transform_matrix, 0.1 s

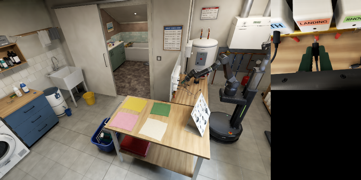R 716 165 178, 59 1 -80, 1 -100 0, 13. Base. Camera 601 1948 1252, 37 -74 -56, -92 -39 -9
matrix: 0.805 0.009 0.593 0.716 0.005 -1.000 0.008 0.165 0.593 -0.003 -0.805 0.178; gripper: 0.013
base: 0.000 0.000 0.000

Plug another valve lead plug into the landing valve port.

matrix: 0.805 0.009 0.593 0.719 0.005 -1.000 0.008 0.165 0.593 -0.003 -0.805 0.178; gripper: 0.000
